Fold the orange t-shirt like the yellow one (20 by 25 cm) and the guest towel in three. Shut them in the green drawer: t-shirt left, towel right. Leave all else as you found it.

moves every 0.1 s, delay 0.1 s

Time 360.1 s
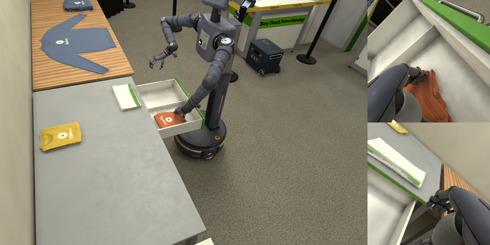C544 R465779688477597490412475460065t515507625i521587625m504587625r487587622l472589609e477720779 L524836603500600500541500409096t516509622i521395624m504394625r488394622l472397603e559717558

Lt502499501
Lt499498500
Lt502499500r499500500
Lt499498500m499501500
Lt502498501m499501501
Lt498498501
Lt501499501
L500503499t499498500
hold
L500502499m500501500
Lt502499501
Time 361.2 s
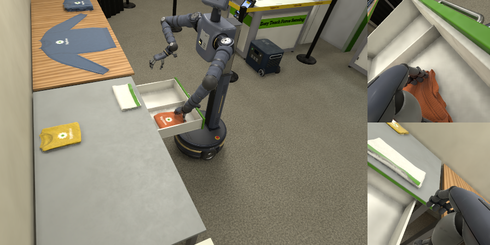C544 R465779688477597490412475460065t515507625i521587625m504587625r487587622l472589609e477720779 L525836603500600500540500409096t516509622i521395624m504394626r487394622l472397603e559717558

Lt498498501r500501500
Lt501499501
Lt500498500
Lt502499500
Lm501501500r501500500
Lt498498501
Lt501499501
Lt499498500m500501500r500501501
hold
Lt502499500
hold
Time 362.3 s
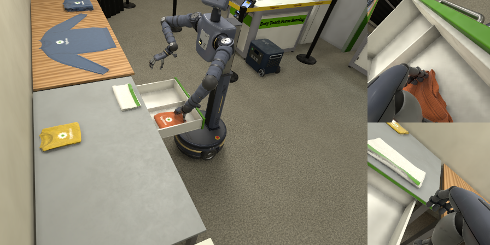C544 R465779688477597490412475460065t515507625i521587625m504587625r487587622l472589609e477720779 L524836603500600500540500409096t517509622i521395624m504394625r488394622l472397603e559717558

L501501500t498498500r499501500
Lt501498500
L501502499t498498500
L500502499t501499501
Lt498498501
Lt502499501m500501501
